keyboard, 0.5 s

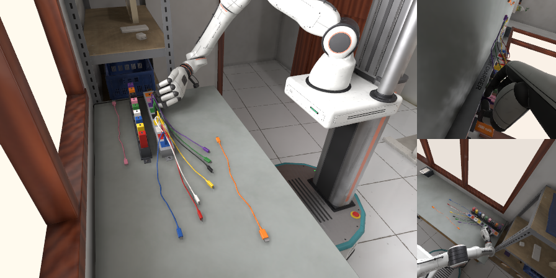R -240 605 1055, -90 37 -25, 27 1 -96, 1, tips 24 49 156, 26 80 158, 9 64 89, -14 61 80, -31 59 72. Base. Camera 651, 0 61 80, 100 0 0

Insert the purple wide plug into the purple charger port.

> d1 r4 w1 z7 thumb -2 -11 3 index -3 14 3 middle 0 -1 3 ring 0 0 2 little 0 -1 2
